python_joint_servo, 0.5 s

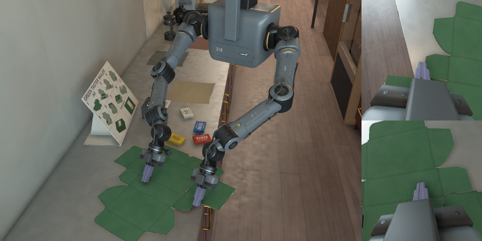R joints 61 4 -69 41 -31 -42 90, 752 -63 21, 62 -1 -79, -2 -100 0, 0. L joints 67 22 -83 51 -36 -28 99, 758 196 25, 62 -1 -79, -2 -100 -1, 0. Torso joints 510. Base. Camera 1597 727 1063, -68 -48 -55, -55 83 -4
right.servo_j([1.068, 0.078, -1.207, 0.715, -0.543, -0.730, 1.565])
right.gripper.move(0.000)
left.servo_j([1.163, 0.379, -1.440, 0.890, -0.624, -0.483, 1.733])
left.gripper.move(0.000)
torso.move(0.510)
base.move(0.000, 0.000, 0.000)

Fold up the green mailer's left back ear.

right.servo_j([1.062, 0.077, -1.210, 0.707, -0.540, -0.721, 1.562])
left.servo_j([1.217, 0.381, -1.422, 0.970, -0.719, -0.533, 1.808])
